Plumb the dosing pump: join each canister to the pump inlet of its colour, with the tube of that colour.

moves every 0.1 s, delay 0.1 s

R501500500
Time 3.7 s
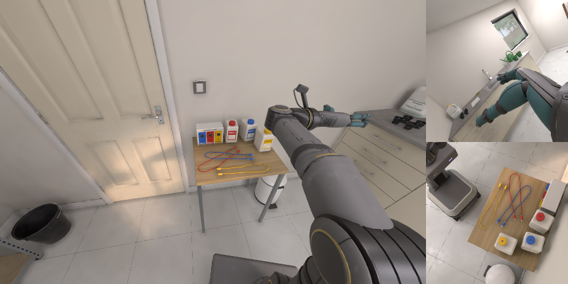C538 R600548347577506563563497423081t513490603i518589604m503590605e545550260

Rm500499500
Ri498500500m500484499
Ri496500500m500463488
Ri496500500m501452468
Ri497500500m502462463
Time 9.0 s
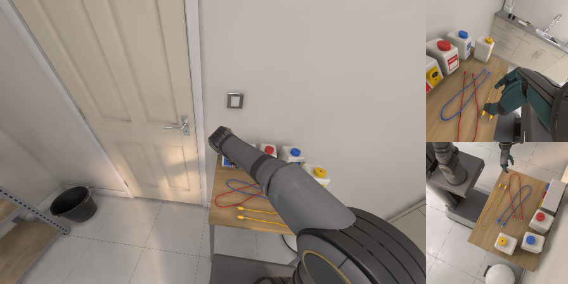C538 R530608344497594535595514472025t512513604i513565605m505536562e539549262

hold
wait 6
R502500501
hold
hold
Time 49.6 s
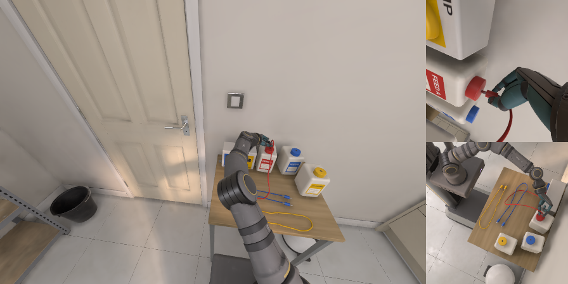C538 R579623402587548490512498599003t512528604i513549605m506537553e516584307

Rt504515495i503484493
R501495500t503508498i502490497
hold
hold
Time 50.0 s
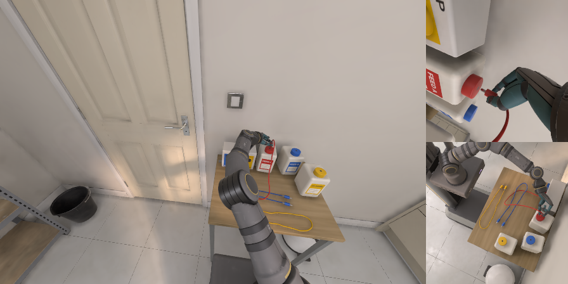C538 R579621402587548490512499599004t514527604i514550605m506537553e517583306

Rt500510497
hold
hold
R499500500497500500500
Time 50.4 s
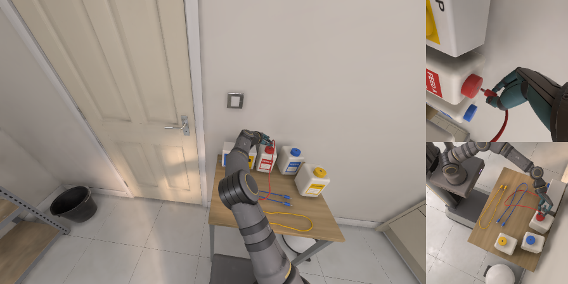C538 R579621402587548490512499599004t514527604i514549605m506537553e517583306

R498499499494500501500
R498500499494500501500
R499502499496500501500
R500505499
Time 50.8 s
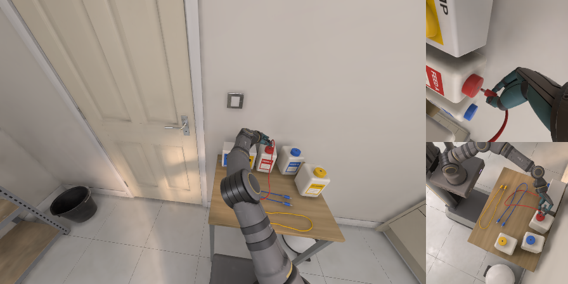C538 R579621402587548487512504599004t514527604i514549605m506537553e518583307

R500506500
R501506500
R501505500
R502505500
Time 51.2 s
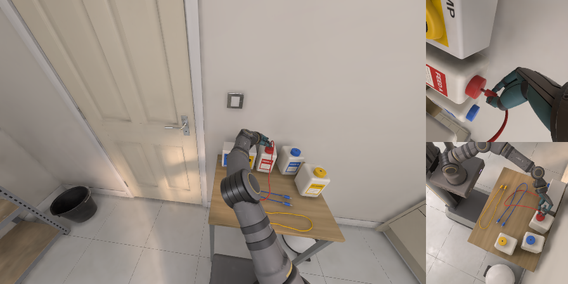C538 R578623402587548487512505599004t514527604i514549605m506537553e518583307

R502505501t501511497i501488496
R502505501t502513496i502486495
Rt503515495i503484493
Rt504518494i503481492
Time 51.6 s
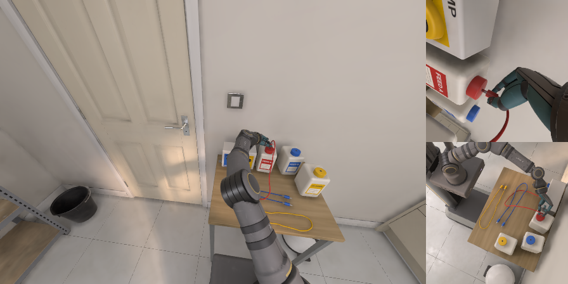C538 R579623403587548487512504599004t512527604i513549605m506537553e518584308

Rt505520492i504479490
Rt505522491i501477489
Rt506521491i498477488
R502502499t508521491
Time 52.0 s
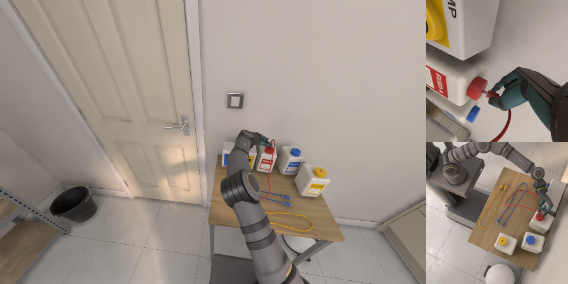C538 R579624403587548487512504599002t510528604i515549605m506537553e518584307

Rt509521491i503478489
hold
hold
hold
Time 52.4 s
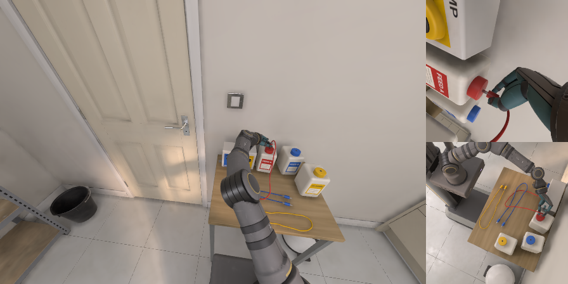C538 R579624402587548487512505599003t511527604i513548605m506537553e518584308

hold
R502498500
R502495500
R502492500t509523490i504480490
R502490501t506520492i503482492
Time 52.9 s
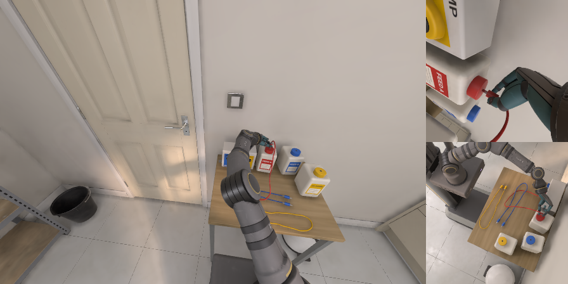C538 R579623402587548487512505599004t513527604i513548605m506537553e518584307

R501492500t502513496i502489496
Rt498509498i500491497
Ri498489496
Rt499510497i500490496
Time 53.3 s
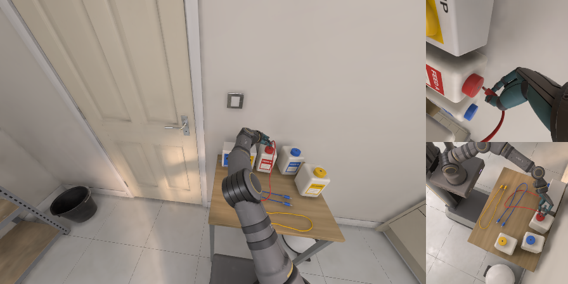C538 R579621402587548487512505599004t517527604i515549605m506537553e519583307

hold
hold
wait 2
R502501501498500492500
R503503502496500485500
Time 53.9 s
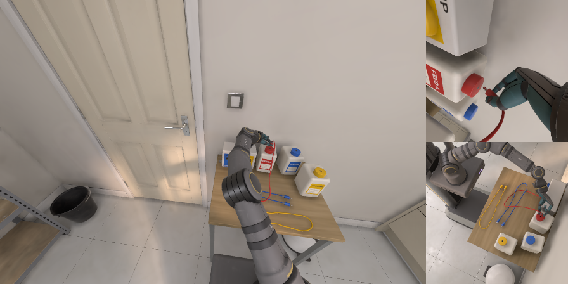C538 R579621402587548487512505599004t516527604i513550605m506537553e519583307

R503505502494500479500
R502505502494500478500
R501504501496500483500t499510497
R501504500
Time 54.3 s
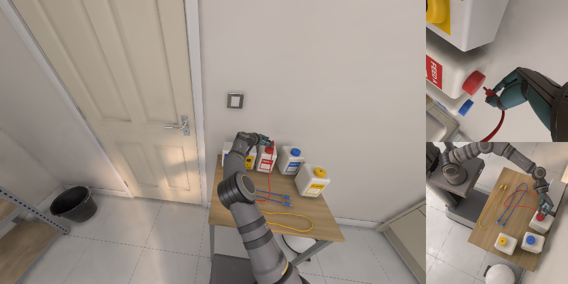C538 R580622403594531485514508599004t516527604i513550605m506537553e516589309

R501505499
R501506499
R501506500
R500506500t499510497
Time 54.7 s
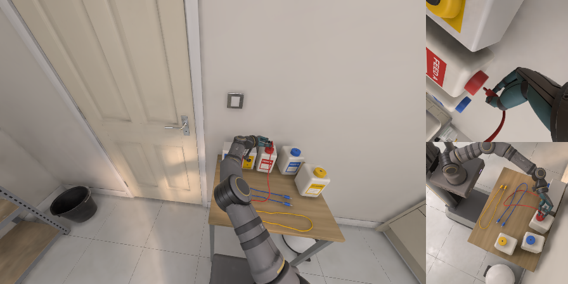C538 R580623403596522484514508599004t515527604i513550605m506537553e514593310

R499505500
R499505499
R499504499t500512496i502487495
Rt501514495i503484494
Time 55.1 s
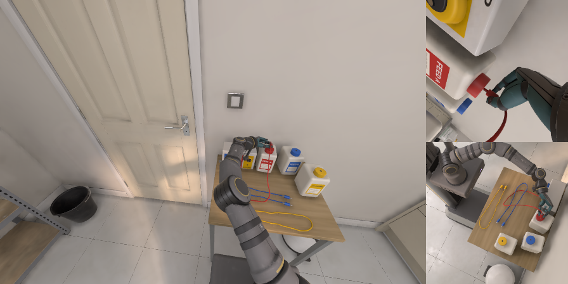C538 R580624403596522485514508599004t514527604i513550605m506537553e514594310

Rt501517494i503482493
Rt501519493i504480491
Rt501521492i504477490
Rt502521491i505476489
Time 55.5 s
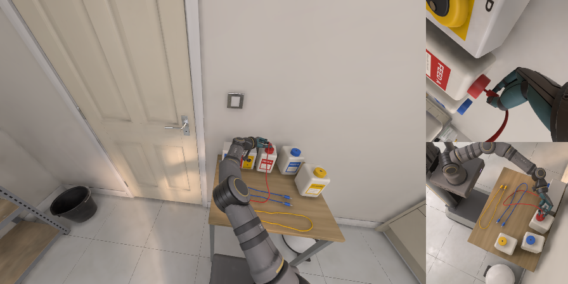C538 R579625403596522485514508599004t513528604i513550605m506537553e513594310

hold
hold
hold
hold
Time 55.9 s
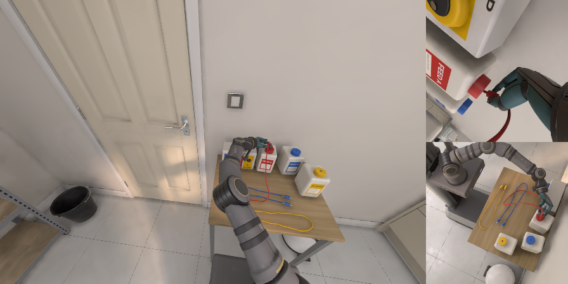C538 R579625403596522485514508599003t512528604i513549605m506537553e513594310

hold
hold
R501503499
R499505499
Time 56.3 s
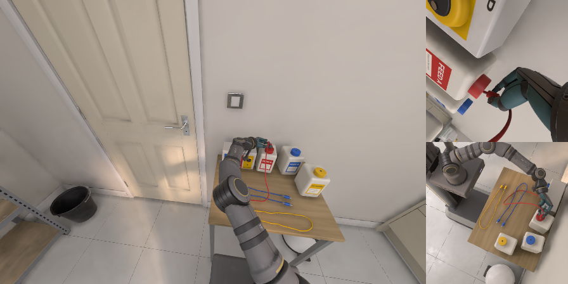C538 R579625403596522484514508599003t512528604i513549605m506537553e513594310

R499506499
R500507499
R503507499
R505506498
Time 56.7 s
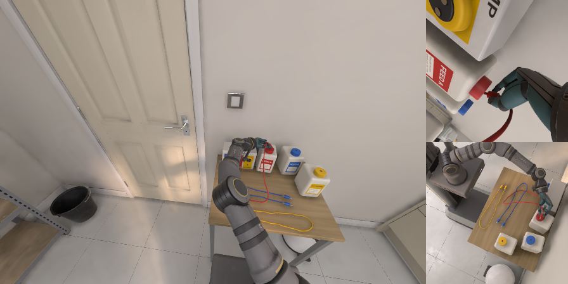C538 R578626403596522485514508599003t511528603i513550605m506537553e513595310

hold
Rt507521492
R502500500t505522491
R501499500
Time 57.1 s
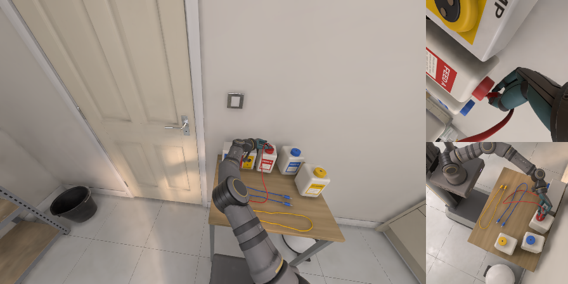C538 R579627403596522484514508599003t510528603i513549605m506537553e513595310

R501498500
R501498500
Rt505516495i503483493m500500502
Rt504504499i501496498m499499506
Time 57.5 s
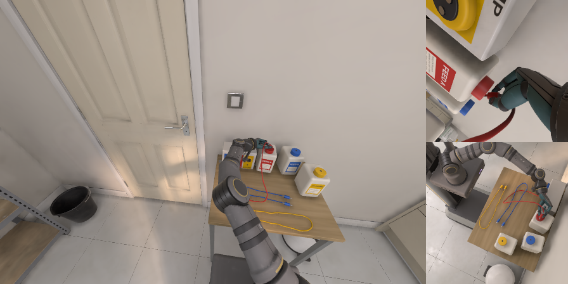C538 R579626402596522484514508599003t509528603i513549605m506537553e513595310

Rt504496501i500505500
Rt503495501i499507500m499500507
Rt502495501i499506500m500500505
Rm500500504
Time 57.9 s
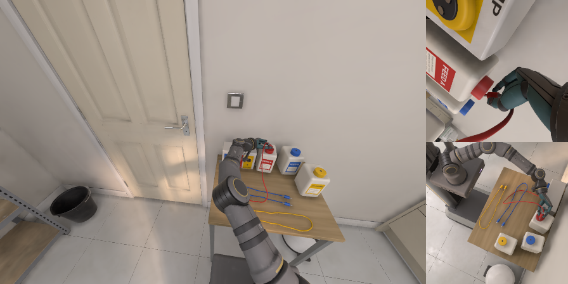C538 R579626403596522484514508599007t512525604i513553605m505536559e513594310

Rt500499500i500501500
R501499500500500501500
R501497500501500508500i500499500
R502494500503500515500
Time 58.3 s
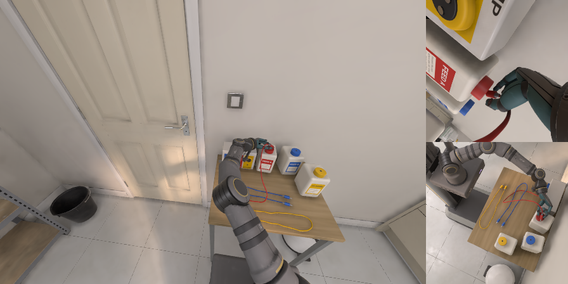C538 R579626403596522484514508599011t513523605i513556605m505536562e513594310

R502492499504501521500
R503491499504501524500
R503491499504501525500
R503491500505501525500
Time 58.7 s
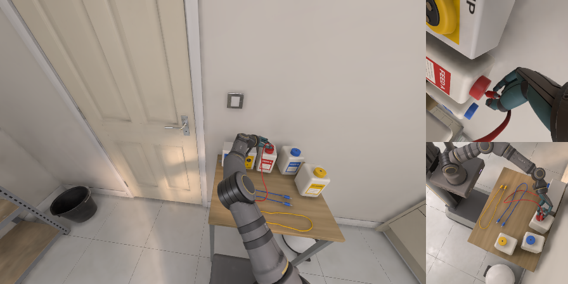C538 R579625402590540485513507599011t513523604i513556605m505536562e517587309

R503491500505501525500
R503491500505501525500
R504492499505500525500
R504492499505500525500
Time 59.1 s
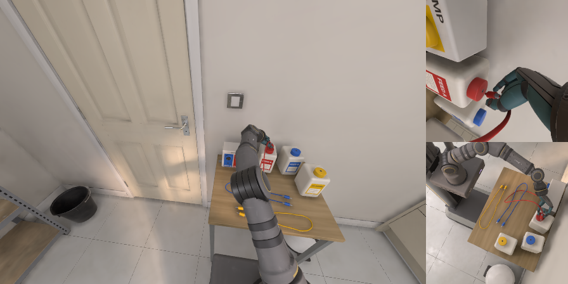C538 R579623402575564487513506599011t513523604i513556605m505536562e525579307

R505492499505500525500
R505492499504501525500
R505492499504501525500
R504493499505501525500
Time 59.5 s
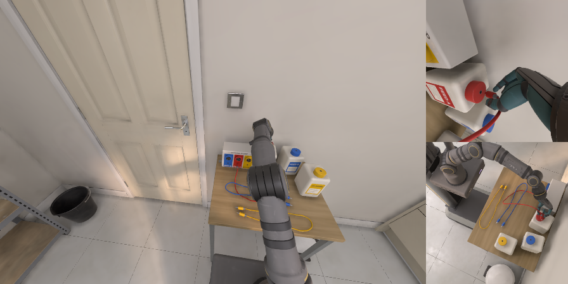C538 R580622402555583490512504599011t513523604i513556605m505536562e535573305

R504495499505501525500
R504496499505501525500
R505498499505500524500
R505498499504500523500
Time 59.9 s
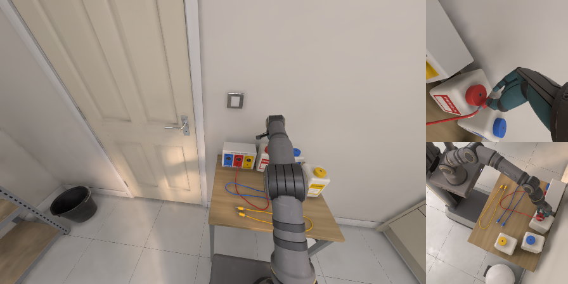C538 R580620402530595495513502599011t513523604i513556605m505536562e543570303

R504499499503500517500
R502499500
hold
Rt500502500i500498500
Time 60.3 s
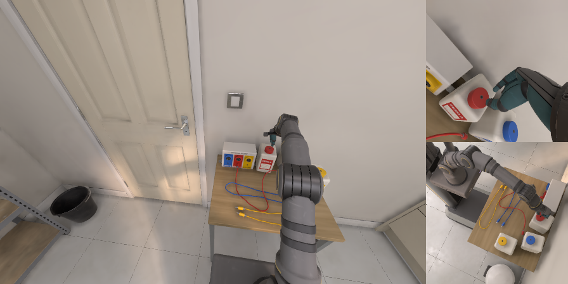C538 R580620402510600498512500599011t513523604i513556605m505536562e550570303

Rt500504499i500497499
Rt501511497i502490497m500500498
Rt500502500i500498500m500501500
Rt501508498i501492498m500500499
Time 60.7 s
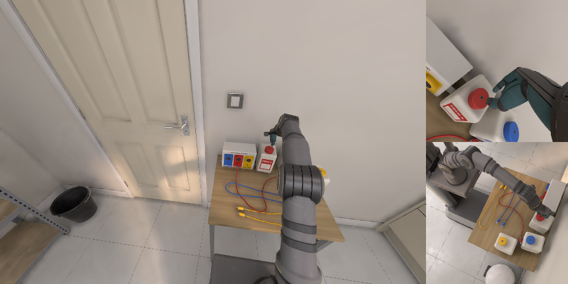C538 R580620402509600498512500599005t513527604i513552604m505536562e550570303

Rt501513495i502487495m500500497
Rt500499500i500501500m500500501
Rt499492503i499508503
Rt499491503i498509503m500500502
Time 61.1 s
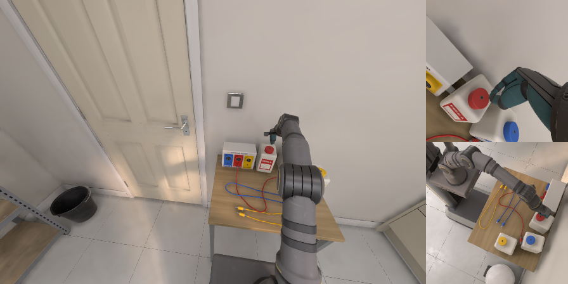C538 R580620402509600498512500599000t514535601i515544602m505537560e550570303

Rm500500501
hold
hold
hold
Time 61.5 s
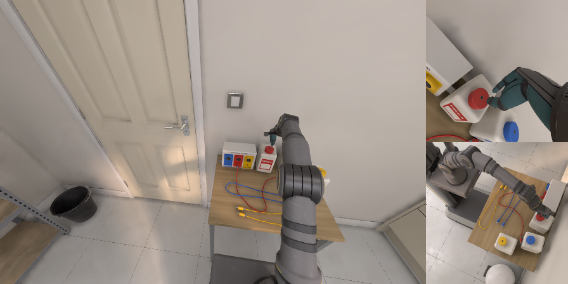C538 R580620402509600498512500599006t513526604i513553605m505537562e550570303

hold
hold
hold
hold
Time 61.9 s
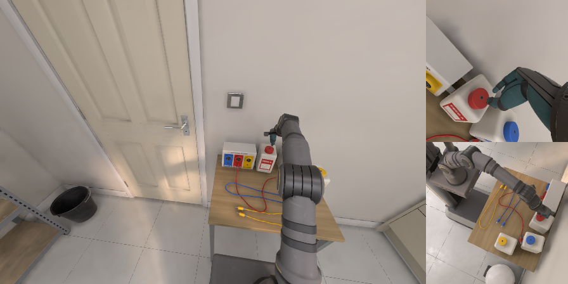C538 R580620402509600498512500599006t513526604i513553605m505537563e550570303

hold
hold
hold
hold
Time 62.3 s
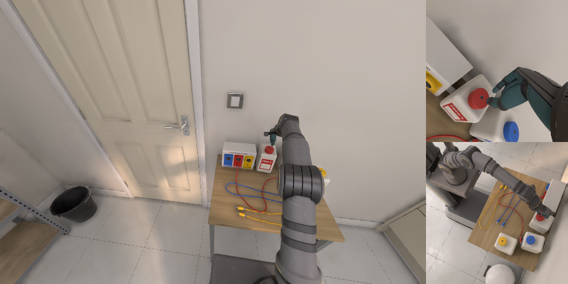C538 R580620402509600498512500599006t513526604i513553605m505537563e550570303

hold
hold
hold
hold
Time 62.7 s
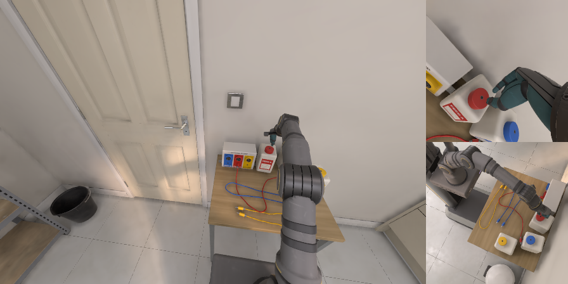C538 R580620402509600498512500599006t513526604i513553605m505537563e550570303

hold
hold
hold
hold
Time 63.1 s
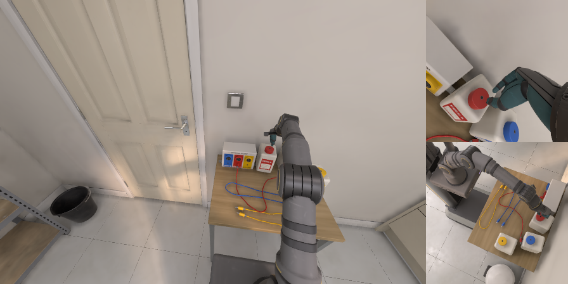C538 R580620402509600498512500599006t513526604i513553605m505537563e550570303

hold
hold
Rt500505500i500496500
hold
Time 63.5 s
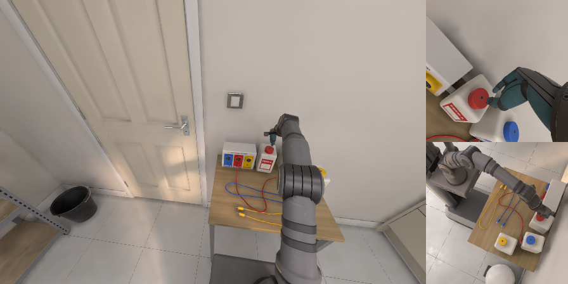C538 R580620402509600498512500599006t513526604i513553605m505537563e550570303

Rt500505500i501496500
Rt500505500i501495500
Rt500504500
Rt500505500i500496500
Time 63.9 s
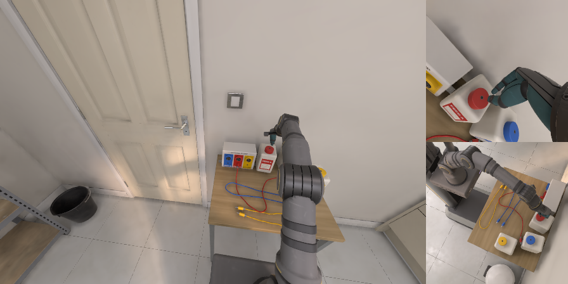C538 R580620402509600498512500599000t513531605i514548605m505537563e550570303

Rt500505500i500495500
Rt500503499i500497499
Rt500508497i501492497m500500498
Rt501510496i502490496m500500497
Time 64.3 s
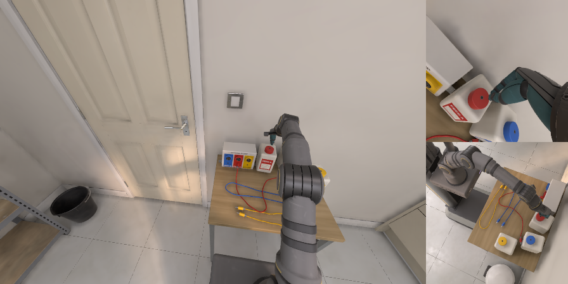C538 R580620402509600498512500599000t513535605i514545606m505537563e550570303

Rt500505499i501495499
Rm500500497
Rm500500497
hold
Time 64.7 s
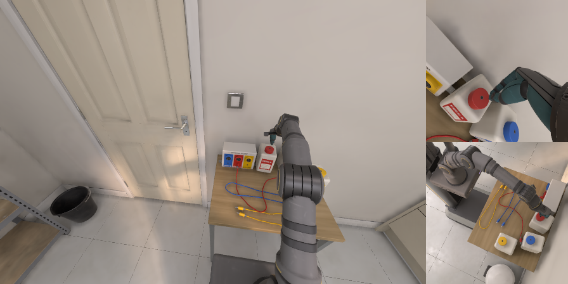C538 R580620402509600498512500599000t512535605i514544606m505537559e550570303

hold
Rt501504498i501496498
Rm500500501
Rt501505498
R500498498501504501500t500503499i500498500
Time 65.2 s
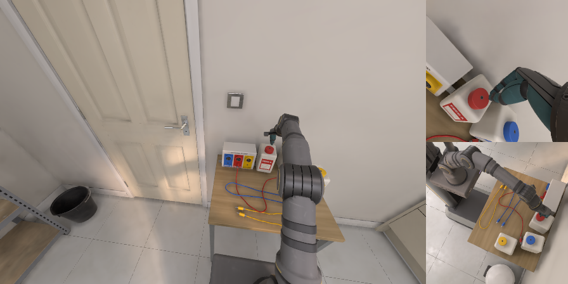C538 R580620402509600498512500599000t513535604i515544605m505537558e550570303

R500494496503511502500t500495500i499504501m500500502
R500491493505518503500t500487500i499512500m500500504
R500490491506522503500t500485500i499513499
R501491489506524503500
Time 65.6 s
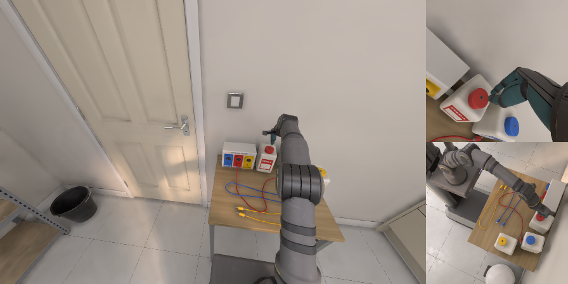C538 R580619401507600501524498597002t513529604i514549607m505537561e548568301

R501493489506524503500t500494500i499507499
R501495488505525504500e476493492
R501498487505525504500
R500500486506525503500
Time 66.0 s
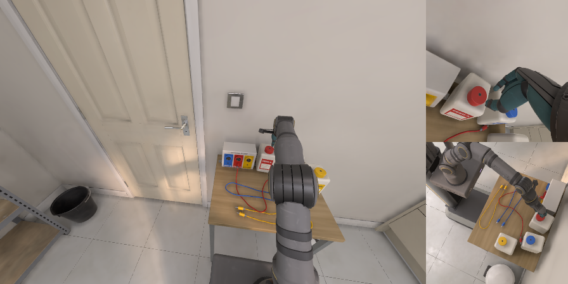C538 R580617398504600506550493587015t513521604i513559605m505537562e542565298

R500503485506524503500
R500505483506524503500
R500508482506524504500
R500511481506525503500
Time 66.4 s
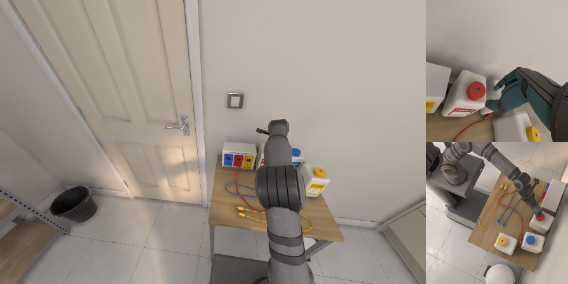C538 R580618393502599512571490569015t513520604i513559605m505537562e534563295

R499515480505525503500t500501500
R499518480505525503500
R498520479505525504500
R498523478506525504500
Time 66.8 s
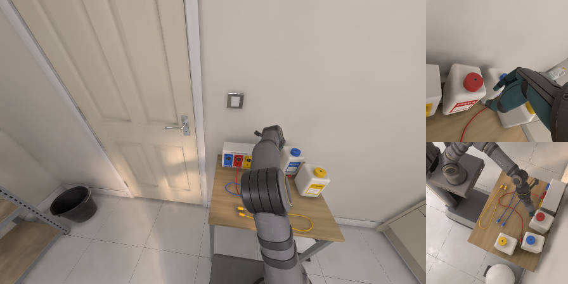C538 R580622387503598517588489547014t513521604i513559605m505537562e526564294

R497526478506524503500
R497529478506524503500
R496532478506524503500
R496535478506525504500
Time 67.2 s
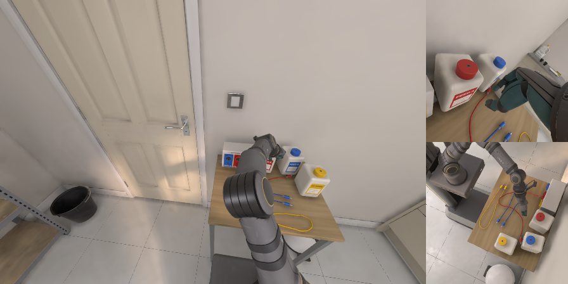C538 R579631380505597523597491521014t513521604i513559605m505537562e518567293

R495538478505525504500
R495541479505525504500
R495544481505524503500
R496545483505523503500
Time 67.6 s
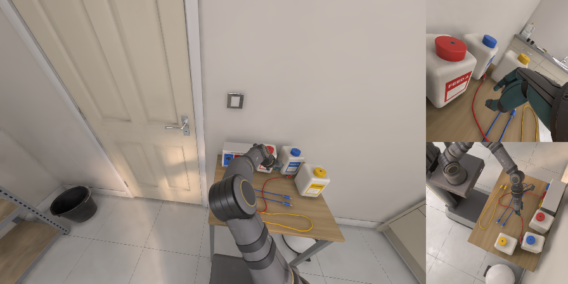C538 R577643373507596528600494492014t513521604i513559605m505537562e511573295

R496543486505521503500
R497537489504518503500
R498530492503514502500
R499521495502510502500
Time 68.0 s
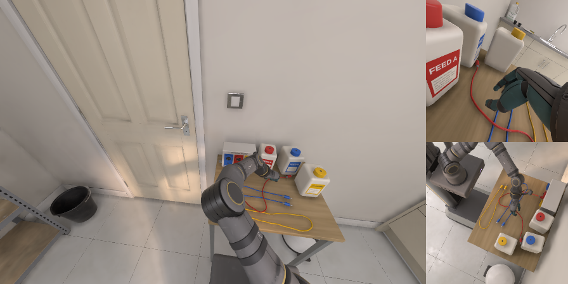C538 R576657369512594531595498470014t513521604i513559605m505537562e506582298

hold
hold
hold
R501500500
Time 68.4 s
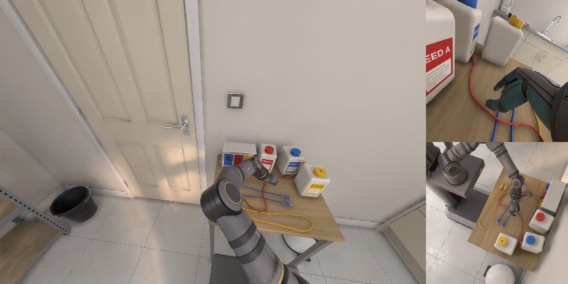C538 R575661368512594531593500463014t513521604i513559605m505537562e505585300

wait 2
R503502506t500501500i500501500
R505504511t500505499i500497499m500500499
R507508517t500502500i500499500m500500501
R507511519m500500501
R507515518t500504499i500496500m500500499
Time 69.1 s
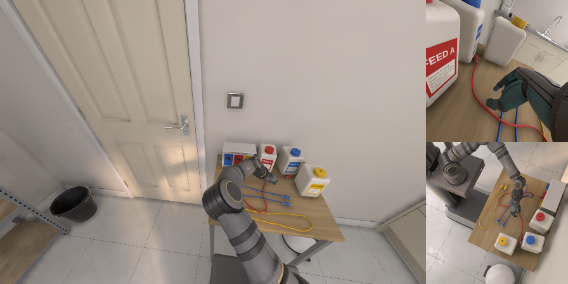C538 R576662370512594531593500463011t513524604i513557605m505537562e507587302

R506517516t500499500i500500501m499500500
R505517512t500501500i500499500m500500499
R503516508t500504499i500496499m500500499
R502513505t500499501i499500500m500500501
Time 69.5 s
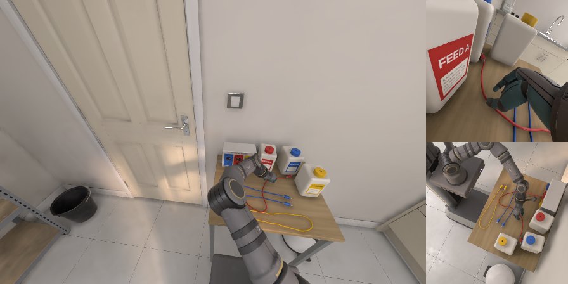C538 R578667376512594531593500463010t513524604i513557606m505537562e510592307

R502510503m500500501
Ri500502501
R501503501t500498500
hold
